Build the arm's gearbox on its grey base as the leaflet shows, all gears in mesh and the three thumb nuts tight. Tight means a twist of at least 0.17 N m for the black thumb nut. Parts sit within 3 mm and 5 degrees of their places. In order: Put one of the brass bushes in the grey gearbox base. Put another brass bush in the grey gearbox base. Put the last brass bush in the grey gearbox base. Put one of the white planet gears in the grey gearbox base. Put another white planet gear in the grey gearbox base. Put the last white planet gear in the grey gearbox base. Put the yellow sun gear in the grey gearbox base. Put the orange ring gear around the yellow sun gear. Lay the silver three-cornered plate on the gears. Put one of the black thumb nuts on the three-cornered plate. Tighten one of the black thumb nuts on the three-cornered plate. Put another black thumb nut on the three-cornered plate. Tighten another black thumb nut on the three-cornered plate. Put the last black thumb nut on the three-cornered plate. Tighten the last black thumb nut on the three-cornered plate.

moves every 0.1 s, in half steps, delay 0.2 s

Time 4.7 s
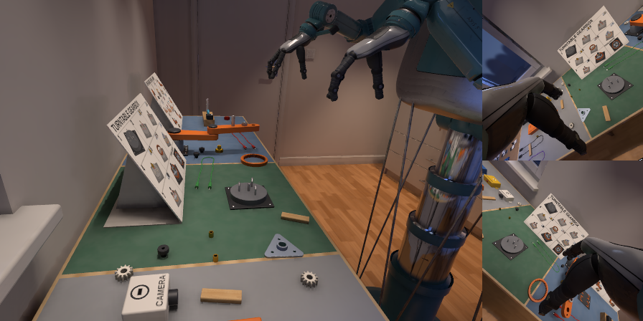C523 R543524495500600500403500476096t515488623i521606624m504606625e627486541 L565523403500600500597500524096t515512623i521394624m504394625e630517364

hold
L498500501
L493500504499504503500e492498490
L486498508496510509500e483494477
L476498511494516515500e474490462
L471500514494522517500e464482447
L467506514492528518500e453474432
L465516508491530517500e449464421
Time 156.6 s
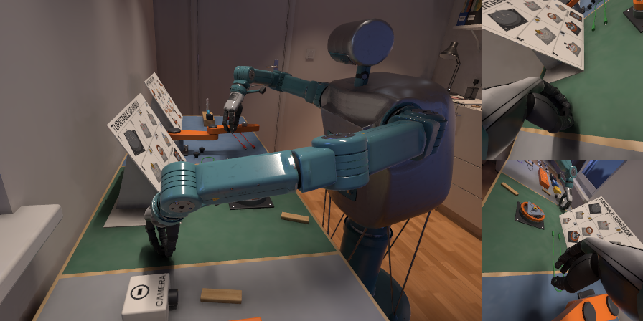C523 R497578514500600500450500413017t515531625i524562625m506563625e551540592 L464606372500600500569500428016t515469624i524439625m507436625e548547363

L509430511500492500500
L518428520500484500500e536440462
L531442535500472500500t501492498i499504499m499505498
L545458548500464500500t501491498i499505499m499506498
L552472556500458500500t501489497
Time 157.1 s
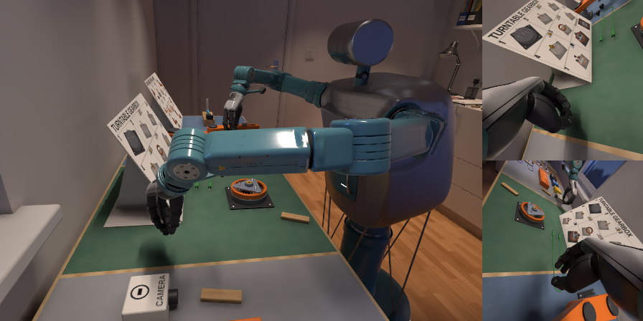C523 R497578514500600500450500413017t515531625i524562625m506563625e551540592 L467591375500600499575500434016t515469624i524439625m507436626e552538358

L553486562502452499500i499505498
L555494566502450499500
L559498565503452498500
L563498568502456499500e512448518
L567498575502454499500e503480510
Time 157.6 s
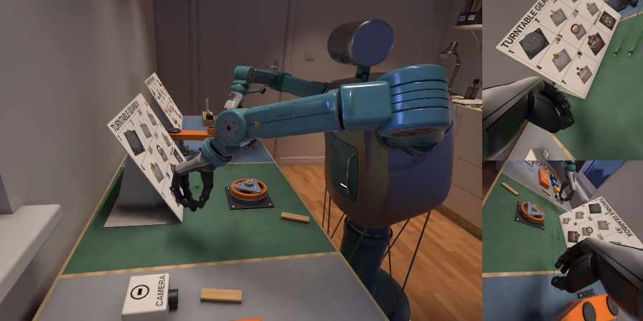C523 R497578514500600500450500413017t515531625i524562625m506563625e551540592 L482586391500600499596500473016t515469624i523440625m506436626e566515353

L568496581502448499500e488498511
L567496579500442500500e470510519
L564494574501436502500e456500540
L565494576501438502500e448480568
L571494582500442500500
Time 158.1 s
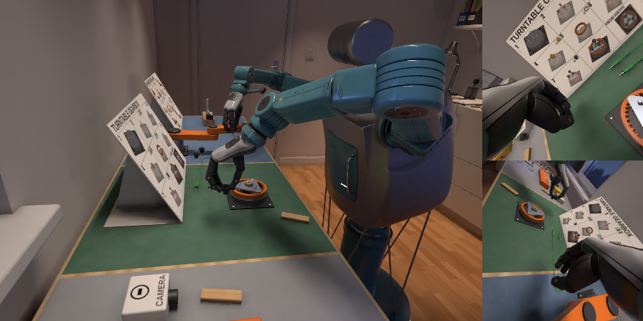C523 R497578514500600500450500413017t515531625i524562625m506563625e551540591 L498585410500600499599500515016t515469624i523440625m506436626e564513356

L574504587501446497500
L573518585501448497500
L554522564501462497500
L525514532
L506504506
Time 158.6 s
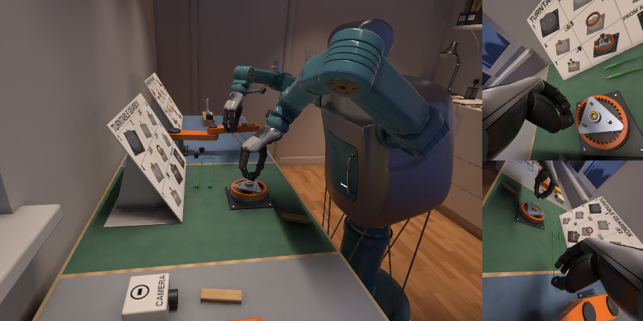C523 R497578514500600500450500413017t515531625i524562625m506563625e551540591 L516586431499600500580501560016t515469624i523440625m506436626e550507378

Lt500493499i500503500m500505498
hold
L498504501i500503499
L496516505500498500500t501492498e494502517
L495526507e488510520
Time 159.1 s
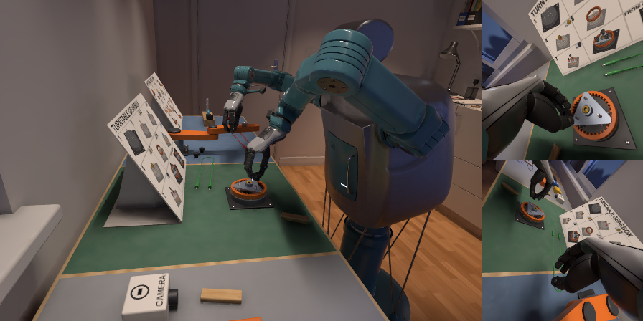C523 R497578514500600500450500413017t515531625i524562625m506563625e551540591 L517587433500600500578500563016t515469625i524440626m506436625e547508384

L497522506
L499516503
L500512500
L500510500
L500508500
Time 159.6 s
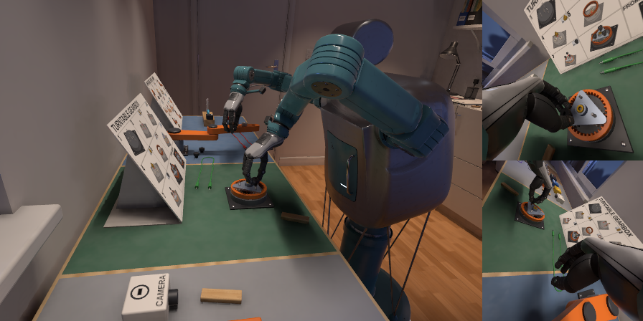C523 R497578514500600500450500413017t515531625i524562625m506563625e551540592 L516592434500600500577500563016t516469625i524440625m506436625e545510386

Lt500491497i499504499
Lt500489497
Li499505499m500505498
hold
L502498499
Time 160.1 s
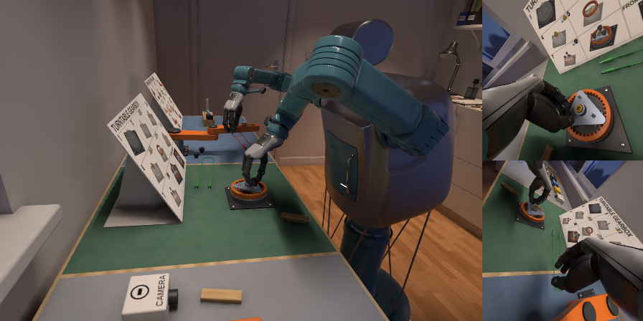C523 R497578514500600500450500413017t515531625i524562625m506563625e551540592 L516592434500600500577500563016t516469624i524440625m506437625e545510386

L502490499
L502488499
Lt500493498i499503499m500504499
hold
hold
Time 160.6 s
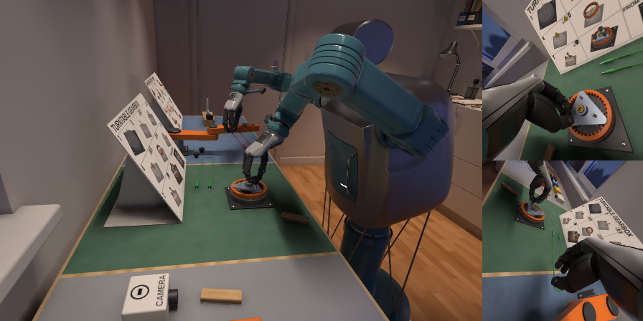C523 R497578514500600500450500413017t515531625i524562625m506563625e551540591 L516591434500600500577500563015t516469624i524440625m506436625e546510386

L500504500
L500508500
L501512502
L501512502
hold
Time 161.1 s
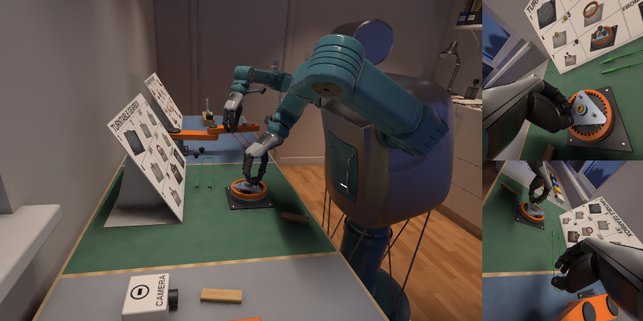C523 R497578514500600500450500413017t515531625i524562625m506563625e551540592 L516592434500600500577500563016t515469624i524440625m506436625e545510386

hold
Lt501491498m500505499
Lt501490497i499504498m500506498
Lt501489497
L500506500
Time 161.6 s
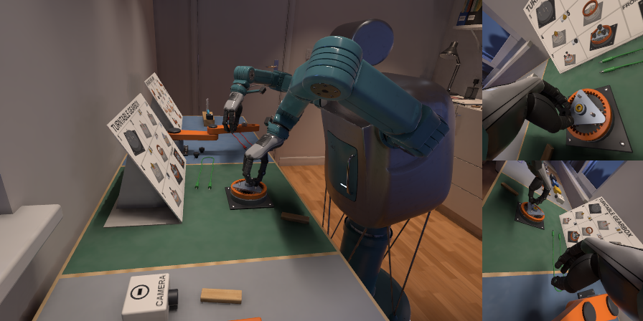C523 R497578514500600500450500413017t515531625i524562625m506563625e551540592 L516592434500600500577500564016t515469624i524440625m506436625e545511387

L500510500
Lt501491498m500505499
L501504502t501493499i500503500m500504499
Lt501493498m500505498
L499500503t501492498m500506498
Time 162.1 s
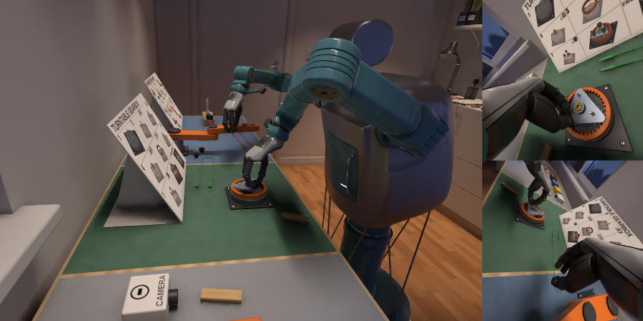C523 R497578514500600500450500413017t515531625i524562625m506563625e551540591 L517594434500600500577500564015t515469624i523440625m506436626e544511387

Lt501491498i499504499
Lt502489497i499505498m500508497
L502500499500504500500t502488496
L502500495500514500500t502487496
L502500495500550500500e520494457
L500500496500588500500t500492498i499504499m500506498
L501500497500608500500t499490497e548502405
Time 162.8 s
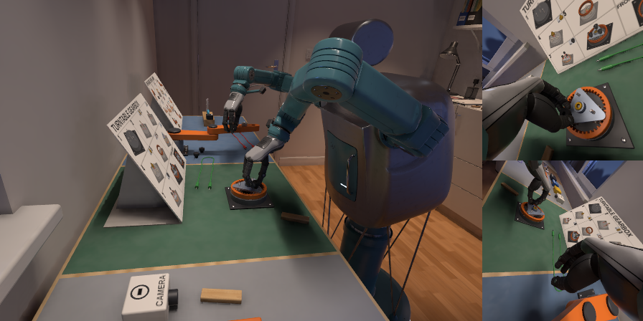C523 R497578514500600500450500413017t515531625i524562625m506563625e551540592 L517594434500600500582500557015t516468624i524441625m506436625e545511385

L501500497500612500500t499488497i499505499m500506498
L501500497500610500500t499486496i499505498e559514408
L500500496500606500500e554502433
L498500497500586500500t499487496m500507497
L496500497500564500500e521480493
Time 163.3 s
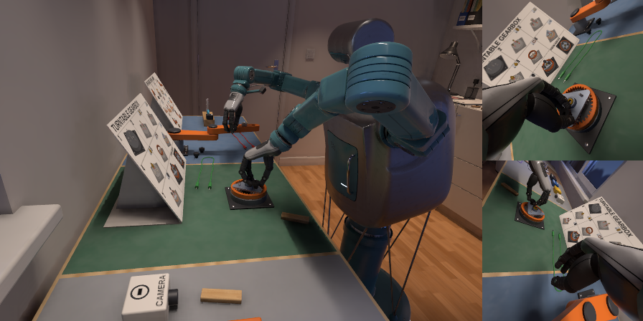C523 R497578514500600500450500413017t515531625i524562625m506563625e551540592 L518594433501600499594499466015t517469624i524441625m507437625e557512364

L496500497502550499500e514464513
L496500497502546499500e507476512
L495500498501546502500e501510490
L495500498501550502500e496556463
L496500500501554502500e489590456
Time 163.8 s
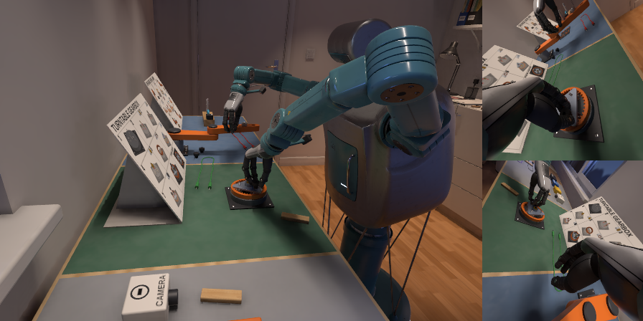C523 R497578514500600500450500413017t515531625i524562625m506563625e551540592 L518594433501600499563499422015t517469624i524441625m507437625e562507361

L496500500500556500500e488596461
L495498498500558500500e481598478
L495498498502576499500
L495500498502594499500t497486496i499504499m499505498
L494500501502606499500
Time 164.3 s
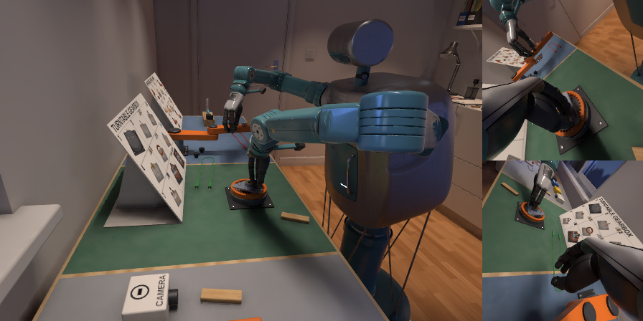C523 R497578514500600500450500413017t515531625i524562625m506563625e551540591 L518594433500600499518499402015t518469625i524441625m507438625e560527353

L495498503502612499500e438530569
L496498505503614501500
L496498505501614502500e443510587
L497498506500612500500e449496593
L497498506500612500500t495487496i499506498e458488592
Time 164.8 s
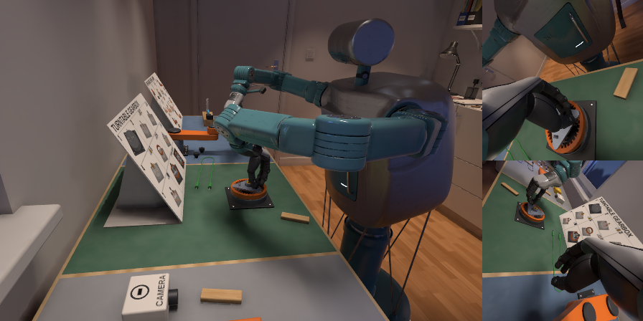C523 R497578514500600500450500413017t515531625i524562625m506563625e551540591 L517594432500600500429500430015t518469624i524440625m506437625e547539365

L498498505500614500500
L499498507500610500500e476492575
L499498507499572498500
L502498508499530498500
hold
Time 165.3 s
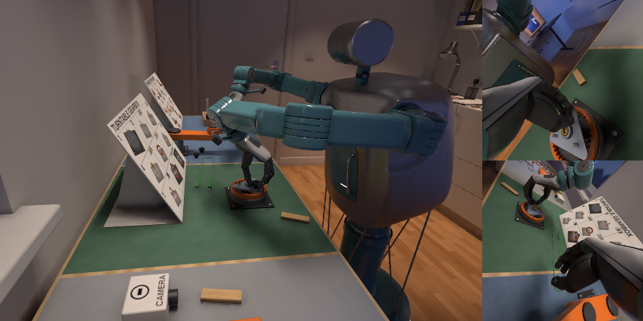C523 R497578514500600500450500413017t515531625i524562625m506563625e551540591 L517594432500600500402500519015t517468624i524440625m506437625e537538386

hold
hold
L501498506500498500500t498493498i499503499m500504499
L501498506500486500500t500499500i500501500m500501500
L504498507501448502500t500501500i500499500m500499500
L503496505503410501500t500502500i500498500m500499500e517502445
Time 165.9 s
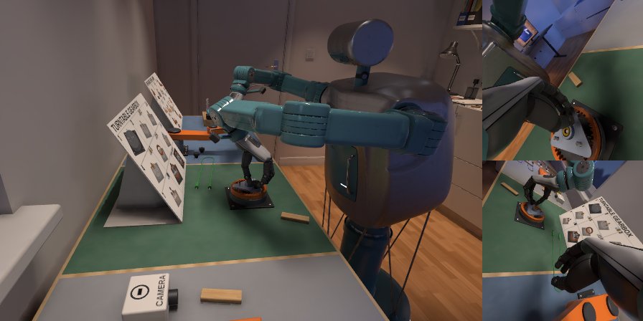C523 R497578514500600500450500413017t515531625i524562625m506563625e551540592 L517594432500600499403500524015t516468624i524440625m506436625e536537389

L502496503503388501500t499502500i500498500m500498500
L501496502502384499500t499502500i500498500m500497500e536496416
L500498500502384499500t500502500i500498500
L499498498500384500500t501501499m500500499e557486409
L499496498500384500500
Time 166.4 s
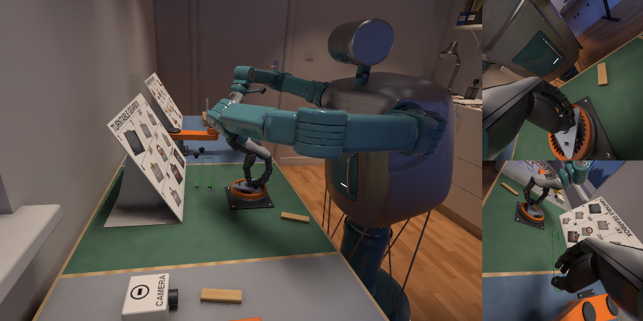C523 R497578514500600500450500413017t515531625i524562625m506563625e551540592 L517594433499600499413499451022t516473625i525436626m506434625e541538374

L500498500503386501500i499498500e563470428
L500500500503394501500t499500500
L502500499501400502500m500499501e549440468
L500498500501414502500e537426489
L500496500503430501500
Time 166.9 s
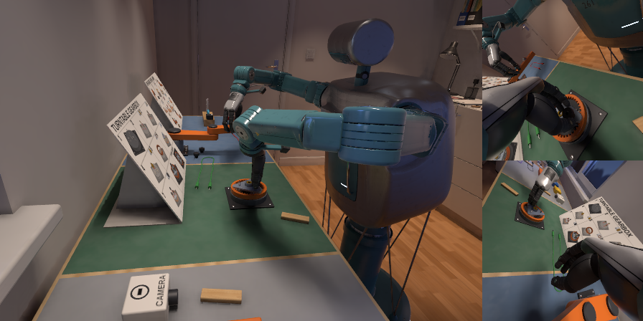C523 R497578514500600500450500413017t515531625i524562625m506563625e551540592 L517593433500600499496499400025t516474624i524434626m506434625e556531355

L500500500502440499500
L503500501500444500500e509446520
L504500500500442500500e504482507
L503500501500434500500e493524492
L497500499500428500500e483540494
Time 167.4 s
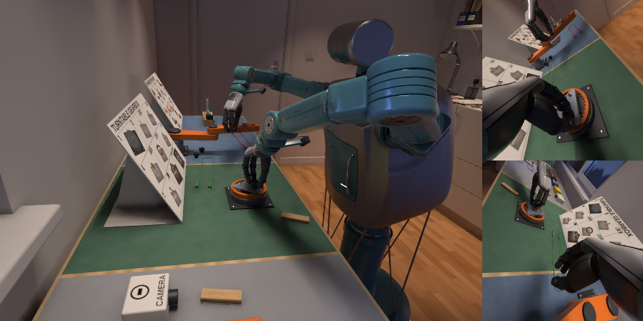C523 R497578514500600500450500413017t515531625i524562625m506563625e551540592 L517593433500600499561499421026t516474624i524433626m506433626e562514356

L496498500501420502500
L498498501501404502500
L498498501501392502500e441490574
L498500501499386503500
L498502501498384501500e438486606
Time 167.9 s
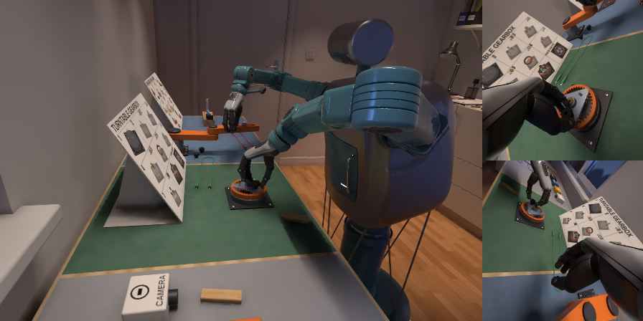C523 R497578514500600500450500413017t515531625i524562625m506563625e551540592 L517593433501600500596499473026t516474624i524433626m506433626e557520359

L500500500500384500500
L500500500499384498500
L503504501499384498500e464518587
L503504501497390499500
L503502501497402499500e487496562
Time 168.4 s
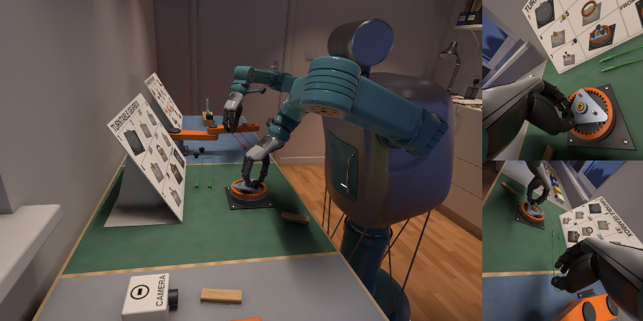C523 R497578514500600500450500413017t515531625i524562625m506563625e551540591 L517593433500600501572500569026t516474624i524433626m506433626e542519383

L501504502499412498500e494488551
L498502501500434500500e502474545
L500500500500468500500
L499498498
hold
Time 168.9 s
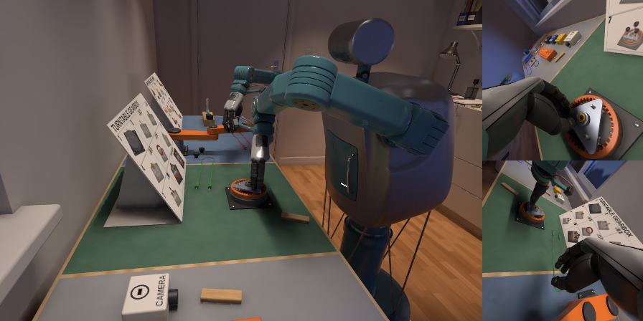C523 R497578514500600500450500413017t515531625i524562625m506563625e551540591 L517594433500600500497500600026t516474624i524433626m506433626e539518398

hold
L500502500500504500500t500498500i500504500m500503500
L500500500500506500500t500496500i500506500m500506500
L500500500500512500500t500496500i500506500
L500500500500526500500t499496500i500502499m500505499
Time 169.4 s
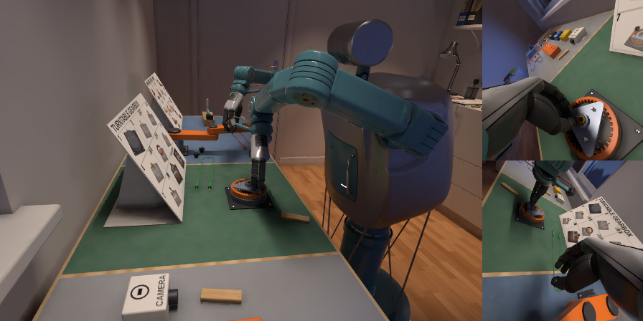C523 R497578514500600500450500413017t515531625i524562625m506563625e551540592 L517594433500600500495500600023t516473624i524435626m506434626e539517398

L500500500500558500500t500499500i499503499m500502499
L498500501500592500500t500494498i499505498m500504498e516474468
L499500503500610500500t500489496i499507498m500506497
L501500502500612500500t500487496i499507498
L500500500502612499500m500507498e533486420
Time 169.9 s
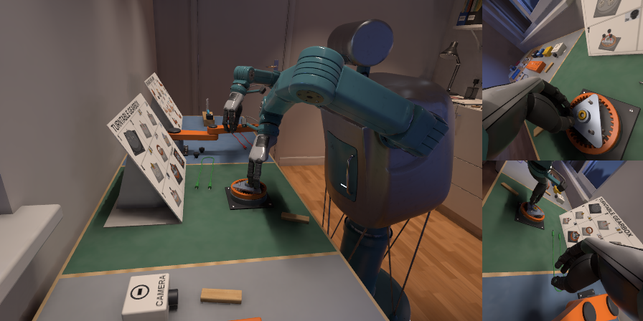C523 R497578514500600500450500413017t515531625i524562625m506563625e551540592 L517594433500600500544500590017t516470624i524439625m506437625e542513392

L500500500502612499500t500489497
L500498500500612500500e547502403
L500500500500612500500i499505499
L500500500500612500500e559510408
L500500500502606499500
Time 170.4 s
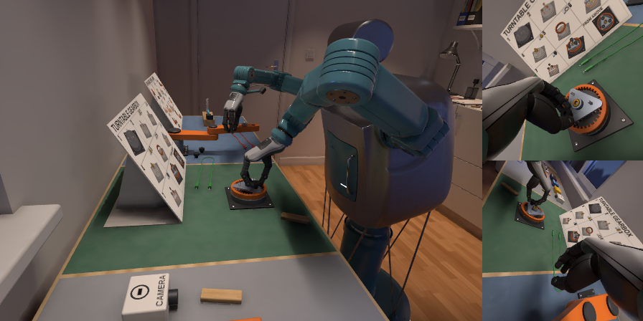C523 R497578514500600500450500413017t515531625i524562625m506563625e551540592 L517594433500600500598500519016t516470624i524440625m507438626e550511374

L500500500502586499500
L500500500502564499500e523488485
L500500500500550500500e514468508
L500500500500546500500
L497500499500546500500e502486508
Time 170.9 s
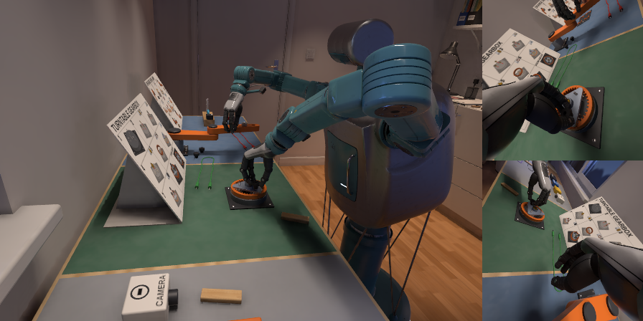C523 R497578514500600500450500413017t515531625i524562625m506563625e551540592 L517594433500600500580500440016t516470624i524440625m507438626e562512359

L496500500500548500500t499492498i499503499m500504498e495532482
L498500501500550500500e492570461
L498500501500550500500t498490497e488588458
L498500501500550500500t498488497i499504499m499504498e486588471
L498500501500564500500t498486496e480592484
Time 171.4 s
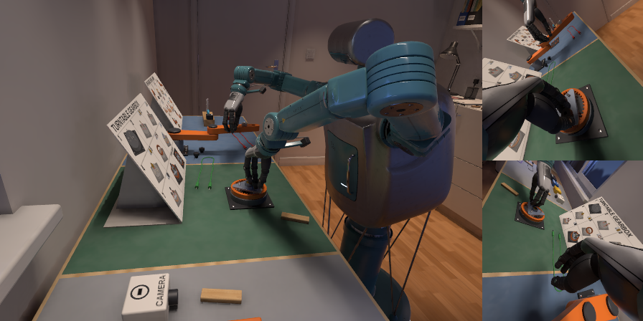C523 R497578514500600500450500413017t515531625i524562625m506563625e551540592 L517594433500600500548500412017t517471624i524440625m507439625e562514357

L497500499500588500500
L497500499500606500500t498487496
L498500501500614500500i499505498
L498500501500616500500
L499500503500616500500e437516588
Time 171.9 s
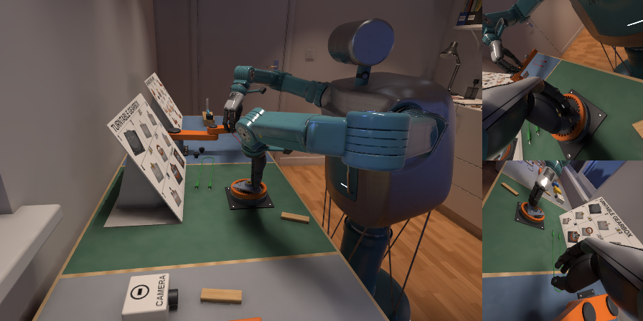C523 R497578514500600500450500413017t515531625i524562625m506563625e551540591 L517594433500600500473500404016t517470624i524439626m506439625e551538359

L499500503499616498500e443500596
L499500503497616499500e453490597
L499500503498614501500
L499500503498614501500e471490583
L499500503497590499500t497489497i499507498e482482563
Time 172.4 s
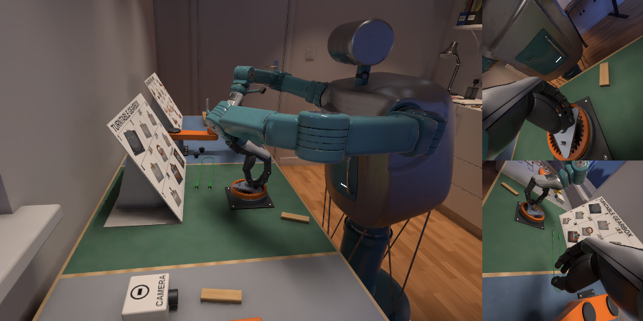C523 R497578514500600500450500413017t515531625i524562625m506563625e551540591 L517594433500600501407500465016t517470624i524438626m506438625e540539377

L499498503496548500500
L501498502
hold
hold
L501500502500496500500t497492498i499505499m500504499
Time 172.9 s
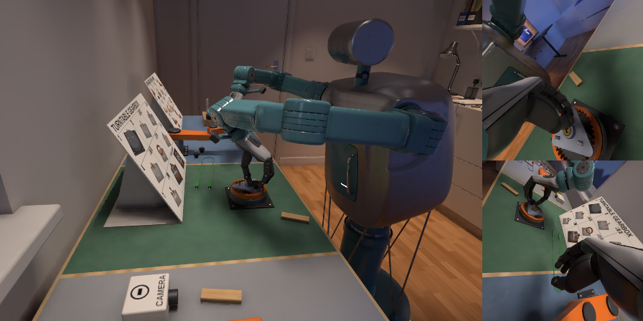C523 R497578514500600500450500413017t515531625i524562625m506563625e551540591 L517594433501600500403501525016t517469624i524438626m506438625e536536389

L501500502500486500500t499497499i500502499m500501499
L501498502498450501500t500501500i500499500m500499500
L501498502498410501500t500501500m500499500e517500445
L501496502498388501500t500502500i499498500m500498500
L500496500498384501500t500502500i500498500m500497500e538494412
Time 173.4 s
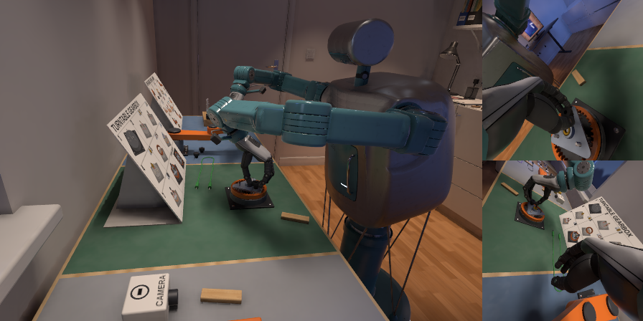C523 R497578514500600500450500413017t515531625i524562625m506563625e551540592 L517594433500600500400500509018t517470624i525437626m506437625e537537386

L499498498500386500500i500498500
L501498497500386500500e557488409
L501498497501384502500
L501500497501386502500e565466427
L502500499503392501500
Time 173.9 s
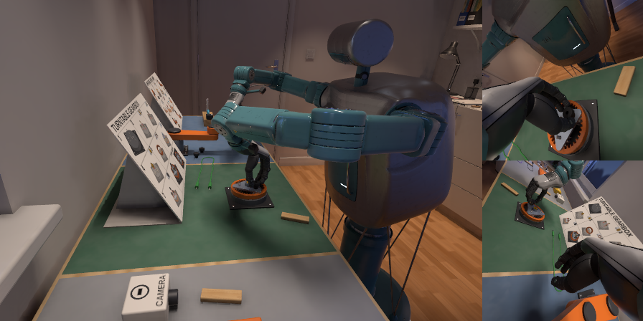C523 R497578514500600500450500413017t515531625i524562625m506563625e551540592 L517594433500600499440499420024t517473624i524434626m506434625e547536365

L500500500500400500500i500499500m500499500
Re501500502 L500500500500416500500e536426494
L500498500503434501500i500499500
L501498502501446502500e516420528
L502500499500450500500t500499500
